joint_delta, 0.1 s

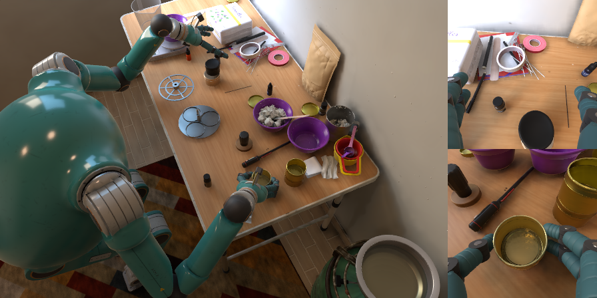R joints 29 29 19 133 -130 79 -105, 498 -248 38, 65 42 -64, 54 -84 -1, 56, tips 0 -40 145, 12 32 146, -12 34 146. L joints 60 36 9 120 -153 91 -75, 645 267 148, 78 -10 -62, -13 -99 0, 126, tips 0 75 145, 12 -74 147, -12 -74 147. Torso joints 231. Base. Camera 163 -665 1030, 25 49 -84, 85 -52 -5

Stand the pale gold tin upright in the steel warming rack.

R541525497521512542547485t500505500i500496499m500494500 B500500500
